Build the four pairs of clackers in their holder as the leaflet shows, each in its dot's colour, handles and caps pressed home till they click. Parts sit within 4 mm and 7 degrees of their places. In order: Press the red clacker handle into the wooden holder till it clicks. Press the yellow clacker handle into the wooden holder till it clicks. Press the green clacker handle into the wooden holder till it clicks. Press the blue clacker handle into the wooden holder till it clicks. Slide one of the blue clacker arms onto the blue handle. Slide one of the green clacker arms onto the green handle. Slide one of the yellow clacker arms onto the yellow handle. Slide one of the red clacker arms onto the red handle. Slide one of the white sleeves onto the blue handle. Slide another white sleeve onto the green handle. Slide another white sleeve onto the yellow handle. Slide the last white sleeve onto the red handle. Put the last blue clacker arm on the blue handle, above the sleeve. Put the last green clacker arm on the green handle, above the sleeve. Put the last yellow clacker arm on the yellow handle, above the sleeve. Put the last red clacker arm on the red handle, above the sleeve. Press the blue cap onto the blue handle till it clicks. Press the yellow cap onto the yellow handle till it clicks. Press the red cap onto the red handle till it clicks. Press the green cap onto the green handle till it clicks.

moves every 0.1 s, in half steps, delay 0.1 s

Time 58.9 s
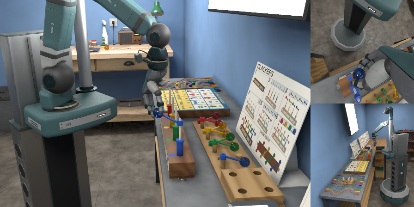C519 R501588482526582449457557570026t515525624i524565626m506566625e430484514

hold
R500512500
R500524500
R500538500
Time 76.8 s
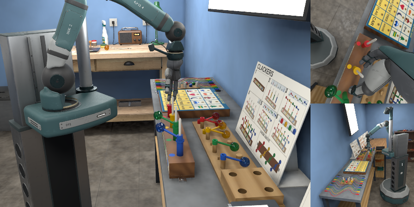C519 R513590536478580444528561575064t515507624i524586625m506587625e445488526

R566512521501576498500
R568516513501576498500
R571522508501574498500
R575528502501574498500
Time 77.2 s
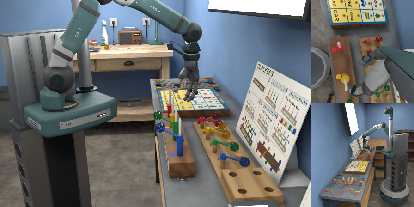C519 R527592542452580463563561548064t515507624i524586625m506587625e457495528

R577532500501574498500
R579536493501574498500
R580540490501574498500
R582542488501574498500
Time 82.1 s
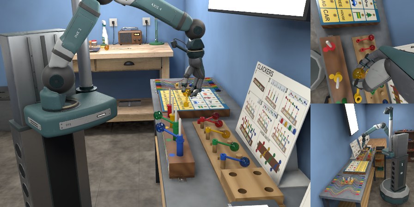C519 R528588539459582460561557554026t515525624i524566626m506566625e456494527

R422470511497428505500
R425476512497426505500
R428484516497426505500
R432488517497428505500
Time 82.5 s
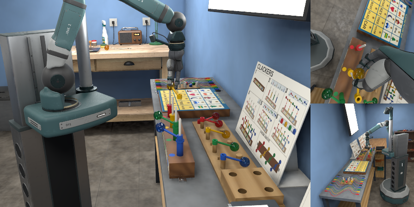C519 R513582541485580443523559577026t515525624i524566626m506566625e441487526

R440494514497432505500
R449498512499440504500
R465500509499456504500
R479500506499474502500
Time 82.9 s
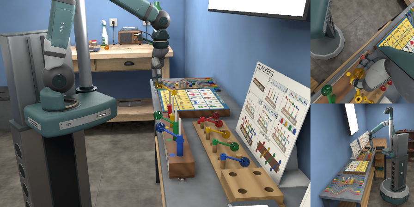C519 R501581544511580441484560578026t515525624i524566626m506566625e429484525

R490500503499488502500
hold
Rt503527491i498485495
hold
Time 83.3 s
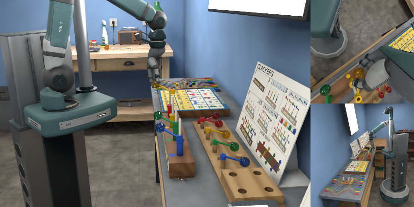C519 R500581544515580442477560576026t515525624i524566626m506566625e427483525

R499500498500498500500
R496502495500492500500
R494502491500486500500
R492502488501482502500
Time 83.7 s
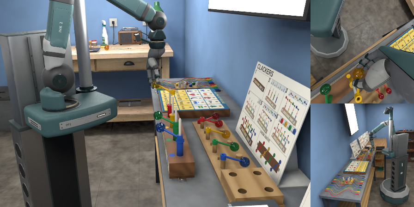C519 R499581543517580442474560575026t515525624i525565626m506566625e427483525

R492502488501480502500
R492502488501480502500
R492502488501482502500
R494502487501482502500
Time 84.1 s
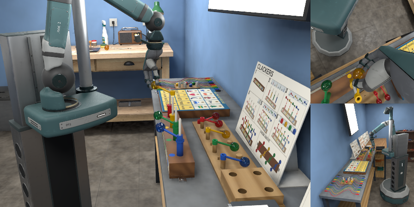C519 R498581541525580445463560571026t515525624i525565626m506566625e425483524

R494502487501482502500
R494502487501482502500
R495502489500484500500
R498506492500490500500
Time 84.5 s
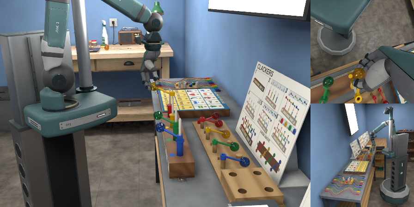C519 R497582538531580449453559565026t515525624i525565626m506566625e423483523

R499510498
R500512500
R500514500
R500516500
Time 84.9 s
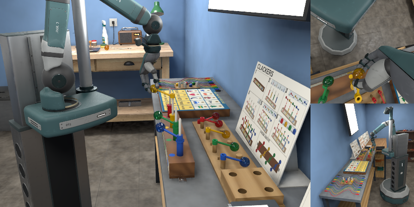C519 R497584538532580450451559564026t515525624i525565626m506566625e423483523

R500518500t504528491i497485495m499488496
R500516500
R498514501
hold
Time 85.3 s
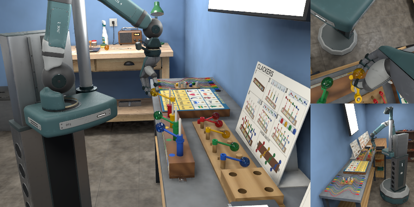C519 R497588538532580450451559564026t515525624i524566626m506566625e425483523

R500504500
hold
hold
R500508500
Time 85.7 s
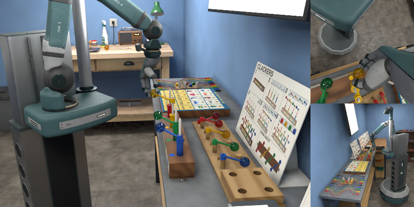C519 R497589538532580450451559564026t515525624i524566626m506565625e426483524

R500520500
R500532500
R500540500
R499544498
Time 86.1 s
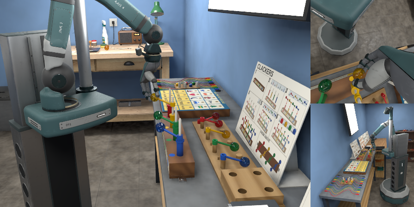C519 R497594538532581450451559564026t515525624i524566626m506565625e428484524

R500542500
R498532501500502500500
R497520503499504498500
R501510510501514496500
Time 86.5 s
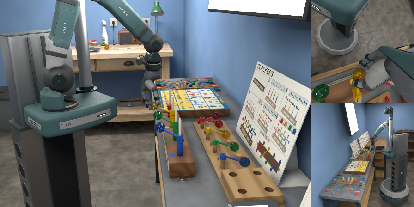C519 R497602538531580450452559565026t515525624i524566626m506565625e434485526

R505504517501526496500
R511502524501536496500
R513500525499542498500
R512500520500534500500
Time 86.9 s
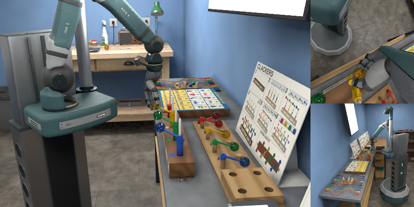C519 R498602542523580444468560573026t516525624i524566626m506565625e435485528

R508500512500522500500
R504500505
hold
R500500500500500500500
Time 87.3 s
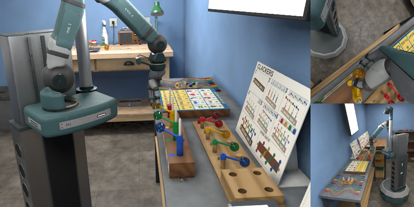C519 R500602544515580442479560577026t516525624i524566626m506565625e438486529

hold
Rt501521493i498488496m500491496
Rt500507499i499496499m500497499
Rt500499500i500501500m500501500
Rt500497500i500503500m500503500
Rt500496500i500505500m500505500
Rt500485499i500518499m500518499
Rt500483500i500519500m500520500
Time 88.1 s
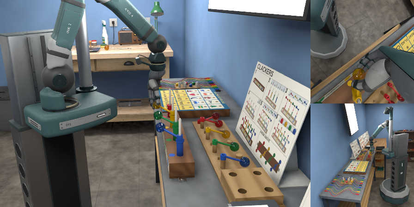C519 R500603544515580442479560577032t515521624i524569626m506568625e438486529

Rt500488500i500514500m501515500
Rt500496500i500505500m501506500
hold
hold
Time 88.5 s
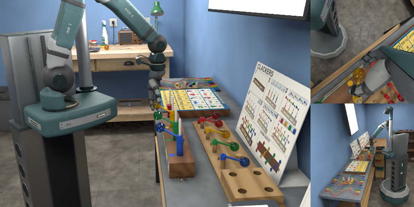C519 R500603544515580442479560577065t515507624i524586626m507587625e438486529

hold
R498498501
R498490507500498500500
R496480516500496500500
R500470529500502500500
R509464541500514500500
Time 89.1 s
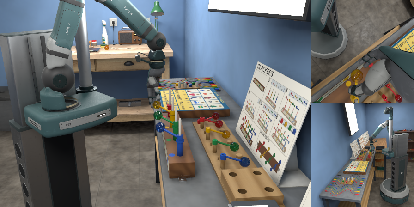C519 R499600547516580442478560577065t515507624i524586626m507587625e437486529

R525462555499536502500
R543466565499558502500
R554476562498570501500
R560486552498572501500
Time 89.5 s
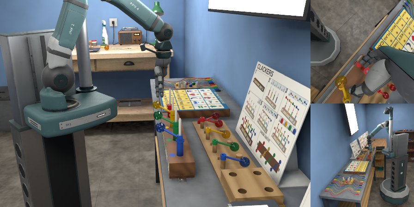C519 R505592559496579439502561579065t515507624i524586626m507587625e440488533

R563494541499574498500
R565500534499574498500
R568506527499574498500
R572512520499574496500
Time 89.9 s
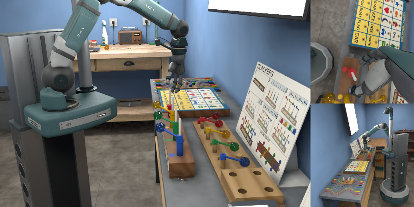C519 R517591568465578449543562566065t515507624i524586626m507587625e452494538

R574518511501572496500
R574524505501572496500
R577530500501574496500
R579534495501574498500
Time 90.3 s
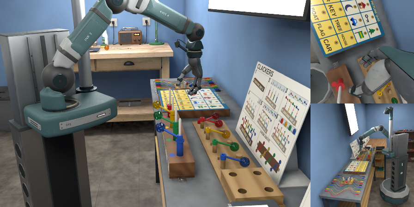C519 R532595571445579474572561534065t515507624i524586626m507587625e464503541

R580536490501572498500
R579540487501574498500
R579542485501574498500
R579542485501572498500
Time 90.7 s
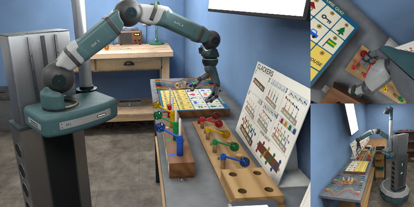C519 R549603571440580507579560491065t515507624i524586626m507587625e476514540

R573540486501568498500
R561534488499562498500
R543524492500546500500
R526514495500528500500
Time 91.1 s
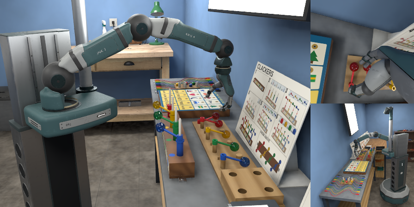C519 R564611569450580533566560456065t515507624i524586626m507587625e485527539

R512508499
R502502499
hold
hold
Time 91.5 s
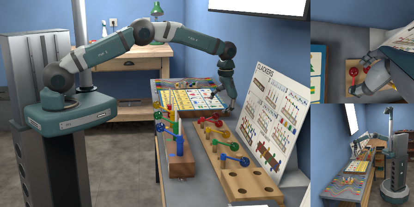C519 R567612569453580537562560450065t515507624i524586626m507587625e488531539

R500508500t500507500i500496500m500495500
R498518499499502498500
R498532499i500496500m500495500
R498542499t500505500i500495500m500495500
